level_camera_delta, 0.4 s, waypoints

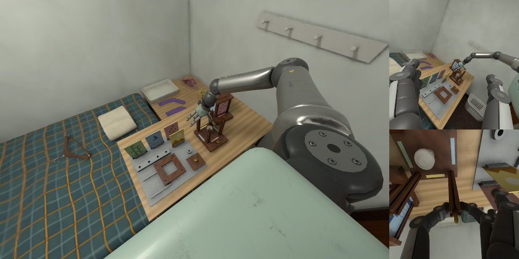R 30 670 604, -24 94 24, -80 -6 -59, 12, tips 0 -15 143, 23 78 145, 0 15 145, -23 77 145. L -443 287 7, 41 9 91, 86 -38 -35, 126, tips 0 76 145, 23 -74 147, 0 -74 147, -23 -74 147. Base. Head -35 53. Camera 865, 0 80 60, 100 0 0

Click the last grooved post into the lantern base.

R501508499501500499488t500534478i500500500m500450460r500500500 L500500500 B500501500 E501500
